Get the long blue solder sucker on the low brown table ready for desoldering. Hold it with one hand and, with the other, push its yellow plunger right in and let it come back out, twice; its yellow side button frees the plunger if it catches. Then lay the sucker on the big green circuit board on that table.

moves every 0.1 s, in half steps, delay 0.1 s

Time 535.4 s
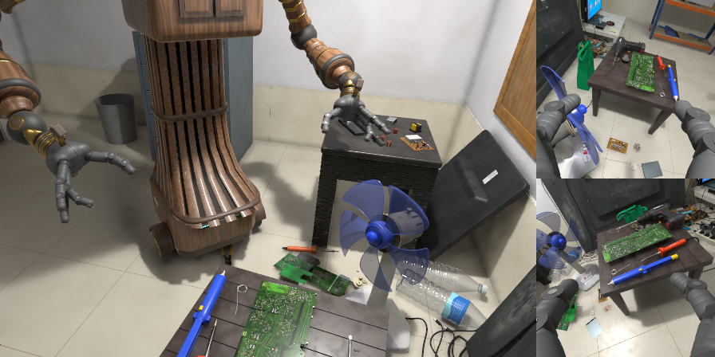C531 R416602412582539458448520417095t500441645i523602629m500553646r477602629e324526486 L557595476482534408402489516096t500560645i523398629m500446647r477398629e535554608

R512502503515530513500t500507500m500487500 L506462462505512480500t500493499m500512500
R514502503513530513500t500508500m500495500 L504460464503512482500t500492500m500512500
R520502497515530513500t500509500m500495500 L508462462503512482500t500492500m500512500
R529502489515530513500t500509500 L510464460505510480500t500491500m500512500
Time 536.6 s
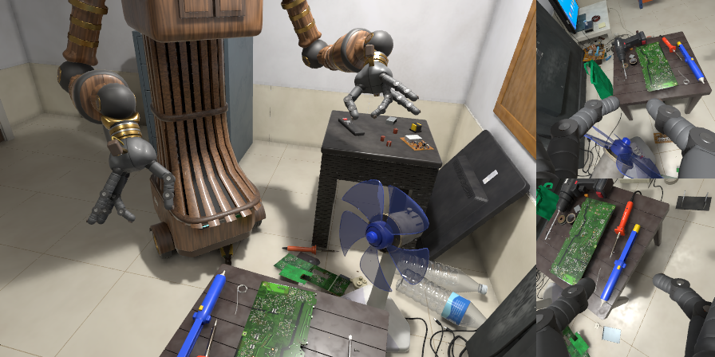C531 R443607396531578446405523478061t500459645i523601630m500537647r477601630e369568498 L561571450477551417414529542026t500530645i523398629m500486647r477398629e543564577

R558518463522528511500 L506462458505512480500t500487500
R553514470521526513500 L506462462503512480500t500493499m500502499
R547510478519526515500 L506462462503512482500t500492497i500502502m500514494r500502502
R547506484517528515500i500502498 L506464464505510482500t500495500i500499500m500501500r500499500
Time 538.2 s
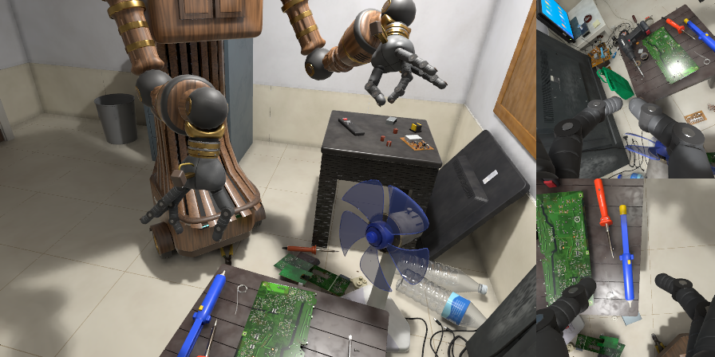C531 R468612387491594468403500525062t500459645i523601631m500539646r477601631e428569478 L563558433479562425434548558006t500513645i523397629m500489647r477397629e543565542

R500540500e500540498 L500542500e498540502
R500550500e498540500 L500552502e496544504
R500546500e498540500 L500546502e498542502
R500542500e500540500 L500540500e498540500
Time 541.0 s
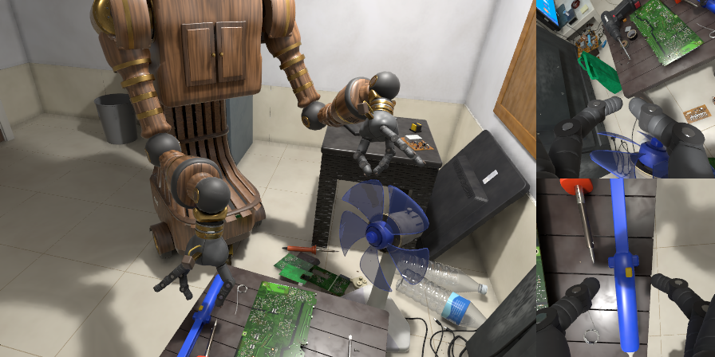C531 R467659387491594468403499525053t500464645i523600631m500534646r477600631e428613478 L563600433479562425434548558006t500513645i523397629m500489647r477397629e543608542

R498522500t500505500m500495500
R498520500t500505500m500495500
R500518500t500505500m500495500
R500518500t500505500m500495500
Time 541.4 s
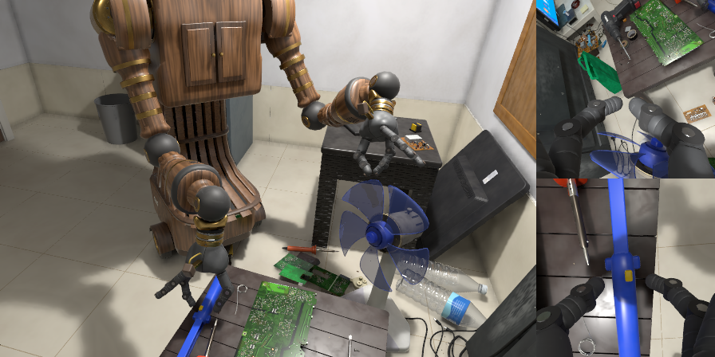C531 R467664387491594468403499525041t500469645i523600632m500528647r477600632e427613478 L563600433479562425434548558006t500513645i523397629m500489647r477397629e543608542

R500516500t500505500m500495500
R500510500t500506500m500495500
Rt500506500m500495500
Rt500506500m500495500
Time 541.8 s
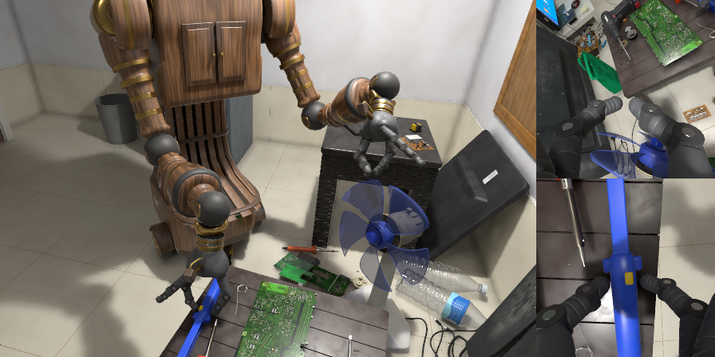C531 R467667387491594468403499525030t500475645i523600632m500522647r477600632e427613478 L563600433479562425434548558006t500513645i523397629m500489647r477397629e543608542

Rt500505500m500495500
Rt500506500m500495500
Rt500506498i500502498m500492497
Rt500517493i500499500m500475488r500499500
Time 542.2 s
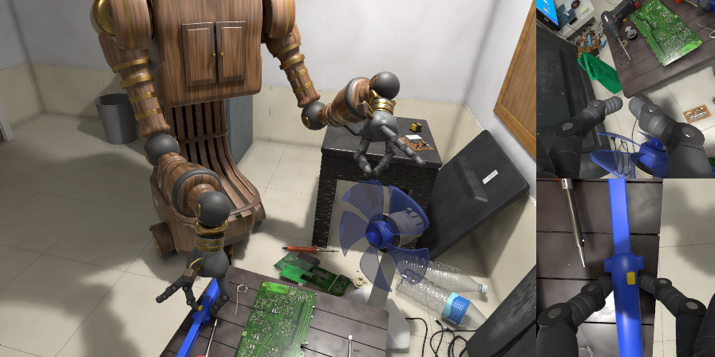C531 R467666387491594468403500525022t500479646i523600632m500519647r477600632e427613478 L563600433479562425434548558006t500513645i523397629m500489647r477397629e543608542

Rt500527486i500497503m500461476r500497503
Rt500529484i500495504m500458473r500494504
Rt500529484i500495504m500457473r500495504
R500492500t500529485i500495504r500494504
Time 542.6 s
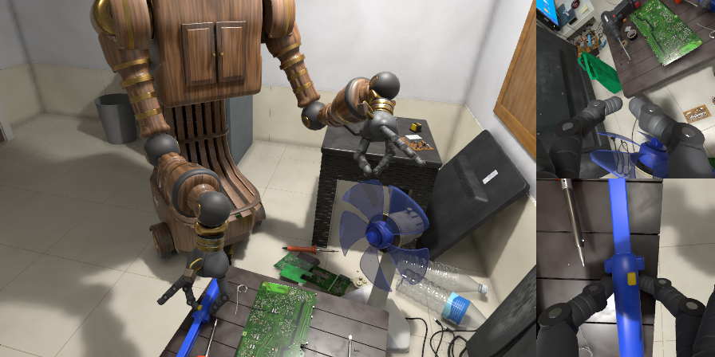C531 R467667387491594468403499525018t500482644i523595636m500518646r477594636e427613478 L563600433479562425434548558006t500513645i523397629m500489647r477397629e543608542

R500466498i500496503r500493504 L498500500
R502438498498498500500i500497502r500495503
R506420498496488498500r500494503
R506420502494478498500i500498501r500493504 L500500500
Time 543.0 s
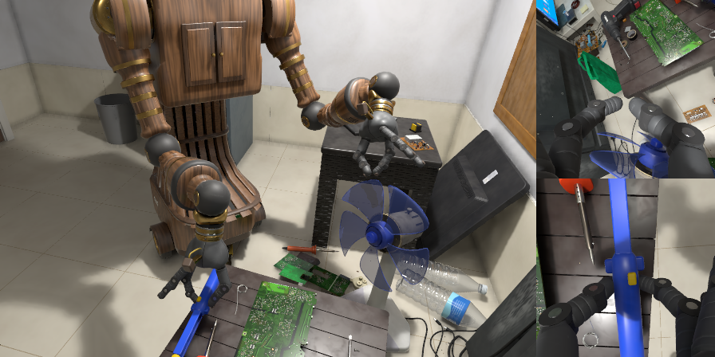C531 R468657387492594467403500523018t500482644i523590639m500518646r477587640e427613478 L563600433479562425434548558006t500513645i523397629m500489647r477397629e543609542

R506442502494470498500
R508466502492466498500i500497502r500495502 L498500498
R508480500490466500500i500496502r500497501
R510486502488466499500
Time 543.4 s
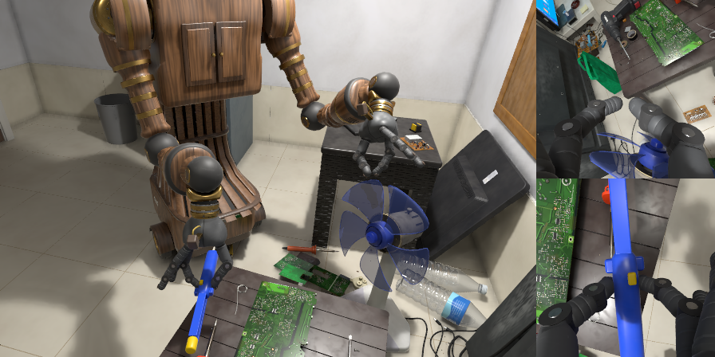C531 R469646387502592461400502500018t500482644i523588641m500518646r477580644e426614480 L563600432479562425434548558006t500513645i523397629m500489647r477397629e543609542

R510488502488466499500t500528486r500498501 L498500500
R512488503488466499500i500497502 L498500498
R512488503488466499500
R514486503488466501500
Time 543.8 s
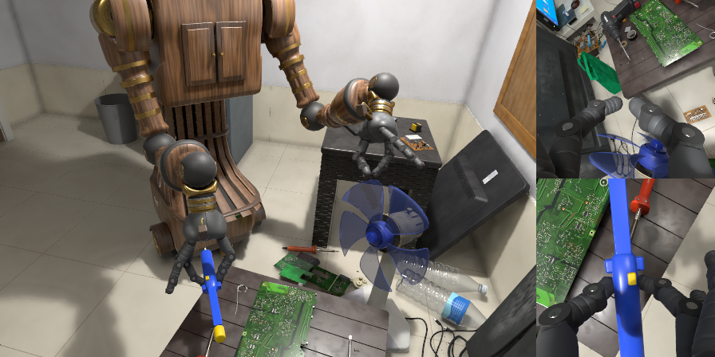C531 R472643387514588455404501473018t500482644i523584643m500518646r477578645e424616485 L563600432479562425434548558006t500513645i523397629m500489647r477397629e542609541

R516486503488466501500i500500499 L498500500
R518484501488466501500 L498500498
R520482501488466501500i500500499 L498500498
R522482503488466501500i500496502 L498500498
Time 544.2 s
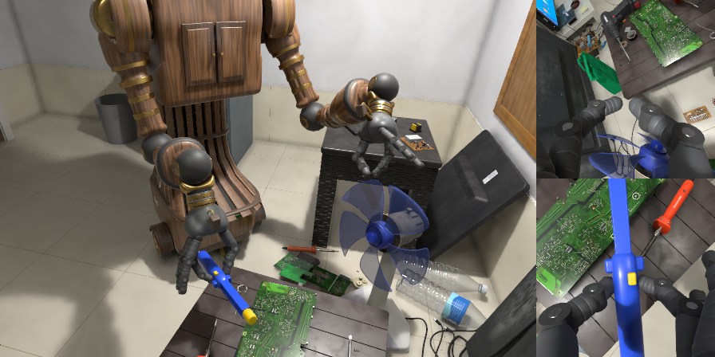C531 R476640387525584452414496449018t500482644i523582643m500518646r477577645e422616487 L562600432479562425434548558006t500513645i523397629m500489647r477397629e542609541

R526482503486466501500
R528480501488466501500
R530480501488466501500 L498500498
R530480499488466501500
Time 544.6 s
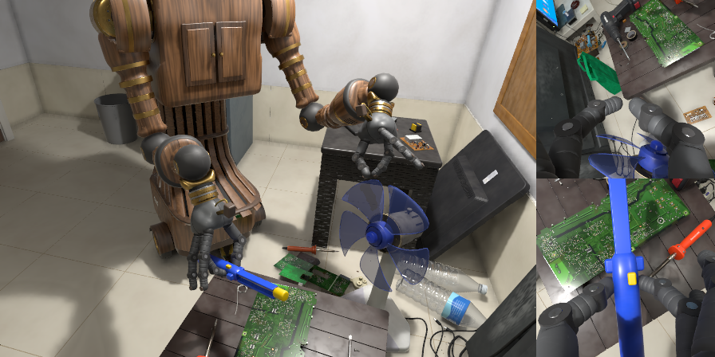C531 R483636388536580452431489429018t500482644i523578645m500518646r477577645e421616487 L562601431479562425434548558006t500513645i523397629m500489647r477397629e541609541

R532480499488464503500
R536478500490464504500 L498498498
R538478502490466502500
R538478502490466502500
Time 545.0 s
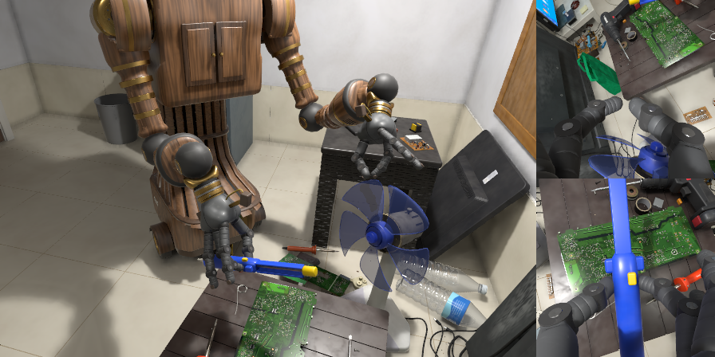C531 R491631388547577457453480414018t500482644i523578645m500518646r477577645e423616484 L562601431479562425434548558006t500513645i523397629m500489647r477397629e541609540

R540478500490466502500 L500500500
R542478500490466502500
R542476500490464502500 L498500498
R542476500490464502500
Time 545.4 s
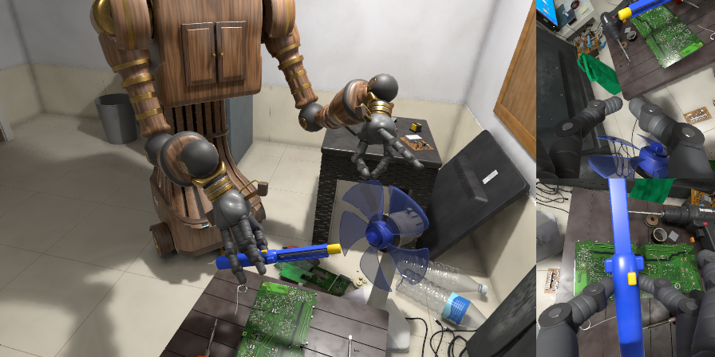C531 R500626388556575464478472407018t500482644i523578645m500518646r477577645e427614479 L562601431479562425434548558006t500513645i523397629m500489647r477397629e541609540

R542476500492464502500
R544474500492466502500 L500500500
R542474500492466502500 L498500498
R542474502492464502500
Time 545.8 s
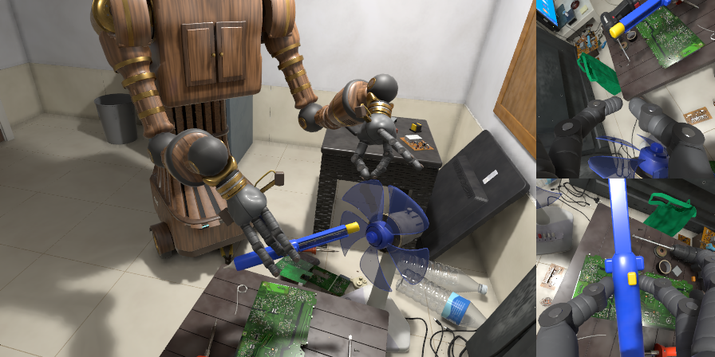C531 R510621388563574476504465406018t500482644i523578645m500518646r477577645e432610472 L561601430479562425434548558006t500513645i523397629m500489647r477397629e540609539

R540474502492464500500
R540474500492464500500
R538474500492464502500
R538472502492466502500
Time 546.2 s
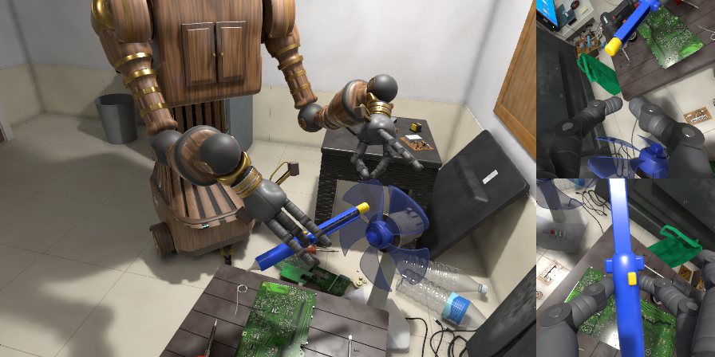C531 R519616389568573490530460414018t500482644i523578645m500518646r477577645e437605464 L561601430479562425434548558006t500513645i523397629m500489647r477397629e540609539

R534476502490466502500 L498500498
R532478501490466504500
R530480499490466504500
R528482501490466502500
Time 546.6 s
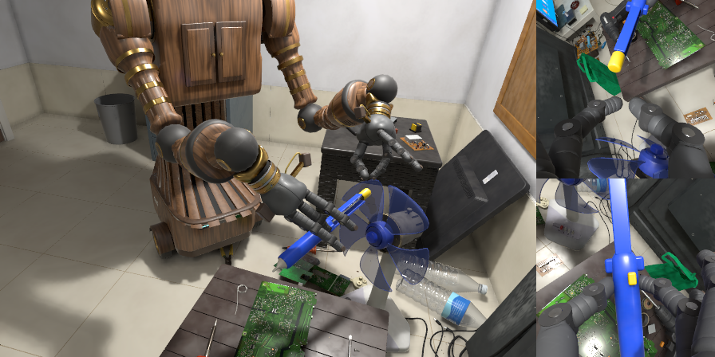C531 R527611389567574502553455428018t500482644i523578645m500518646r477577645e443598456 L561601430479562425434548558006t500513645i523397629m500489647r477397629e540609539

R520486501492472502500
R514488501494480502500
R508492500
R502496500500498500500
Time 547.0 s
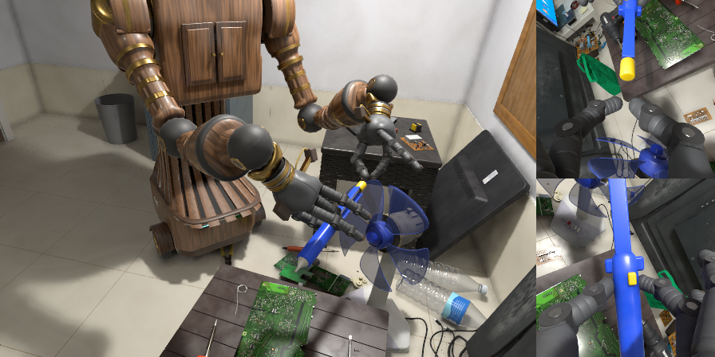C531 R531608389564576511566452442018t500482644i523578645m500518646r477577645e447591451 L561601430479562425434548558006t500513645i523397629m500489647r477397629e540609539

hold
hold
L494500492502498502500
L489502485502498504500
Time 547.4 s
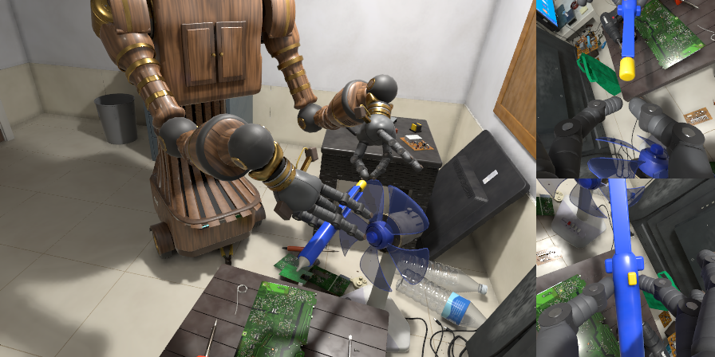C531 R531608389564576511566452442018t500482644i523578645m500518646r477577645e447590450 L561601430479563425434547558006t500513645i523397629m500489647r477397629e540609539

L489502483502498504500
L489502483502498504500
L487502481502498502500
L485504479
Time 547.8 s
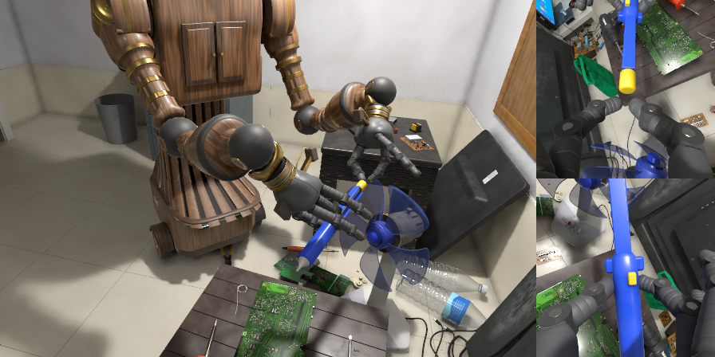C531 R531608389564576511566452442018t500482644i523578645m500518646r477577645e447590450 L558602426478563425431544558006t500513645i523397629m500489647r477397629e536610534

L483504477
L483502477
R502498504 L483502477
L481502475
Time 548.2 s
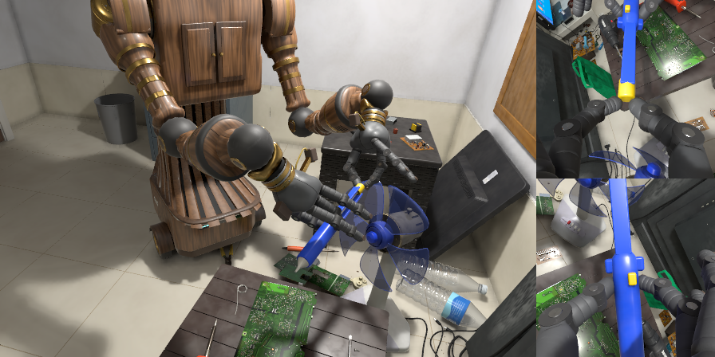C531 R531608389564576511566452442018t500482644i523578645m500518646r477577645e447590450 L555603421479563426431544558006t500512645i523397629m500489647r477397629e531610529

L481504475
L481504475
L481504473
L481502475m500502499
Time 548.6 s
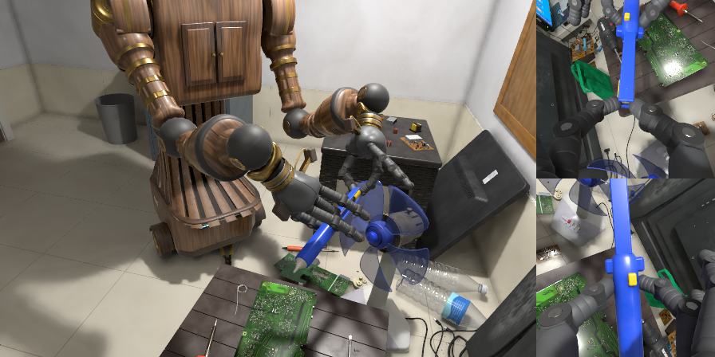C531 R530608389564576510566452442018t500482644i523578645m500518646r477577645e447591450 L552604416479564426431544558008t500513645i523397629m500487647r477397629e526609524

L485502481
L492500490
hold
Lt500497499i500501501m500505498r500501501
L494500494t500495498i500504504m500509497r500504504
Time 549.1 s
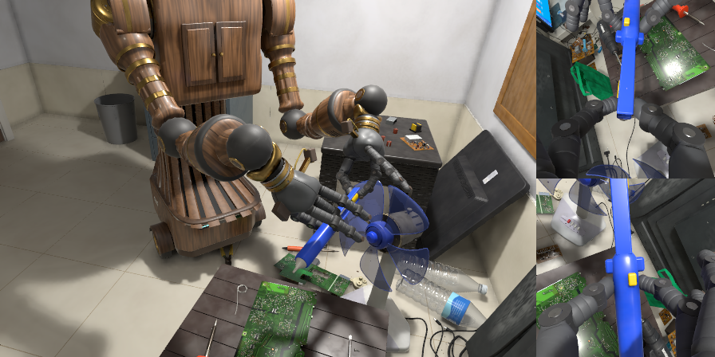C531 R530608389564576510566452442018t500482644i523578645m500518646r477577645e447591450 L550604414479564426431544558008t500513645i523397629m500487646r477397629e524609522

L491500488i500506505r500506505
L487502481m500508497
L485502479
L483502479i500503502r500503502
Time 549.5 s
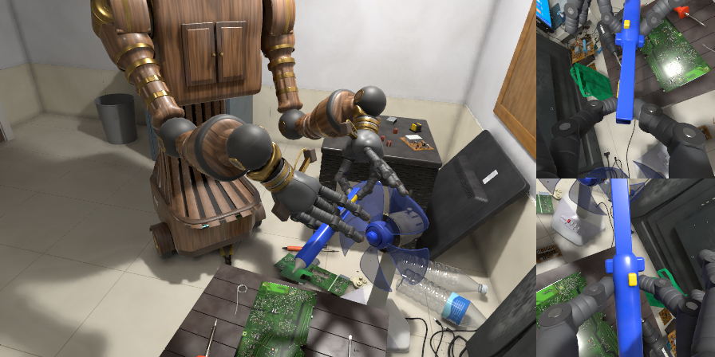C531 R530608388564576510566452442018t500482644i523578645m500518646r477577645e447591450 L549605412479564426431544558007t500512644i523403634m500488646r477403634e523608521

L483502477i500503502r500503502
L485502479
L489502483
hold
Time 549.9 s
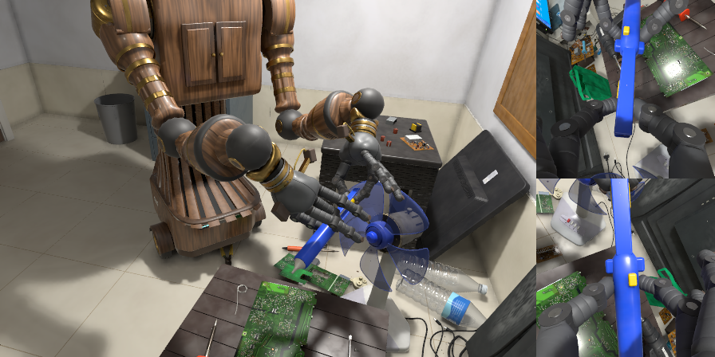C531 R530608388564576510566452442018t500482644i523578645m500518646r477577645e447591450 L547605410479564426431544558007t500512644i523406636m500488646r477406636e520608518

L492500492
hold
L492500494t500496499m500506498
L498498500t500499500m500502500
L504496508t500501500m500499500
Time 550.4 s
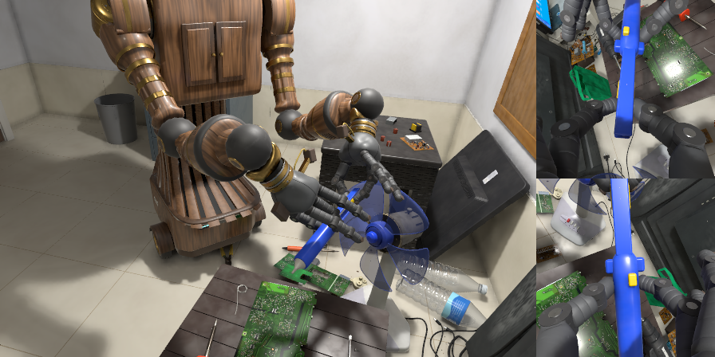C531 R530608388564576510566452442018t500482644i523578645m500518646r477577645e447591450 L547605410479564426431544558007t500512644i523406636m500488646r477406636e520608518

L505498512t500502500m500498500
L506498510500500502500t500503500m500497500
R502500502498500496500 L502498502506498508500t500504500m500496500
R500500500494500494500 L496498492511496513500t500514500i500496497m500488500r500496497
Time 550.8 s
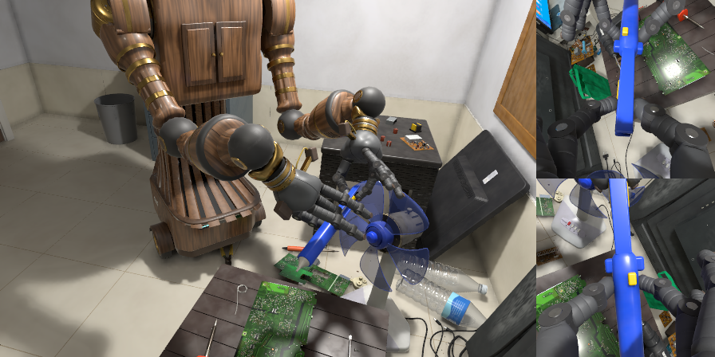C531 R531608390565575511565451442018t500482644i523578645m500518646r477577645e447591451 L548604412477564427429541558014t500516644i523406636m500484646r477406636e523608519

R498500500492500492500 L491500482515496519500t500517500i500494495m500487500r500494495
R498498502493502488500 L489500477519494525500i500493495m500489500r500493495
R498500502491504488500 L487500477521494525500t500507500i500495496r500495496
R498500500491502488500 L487500477521496525500
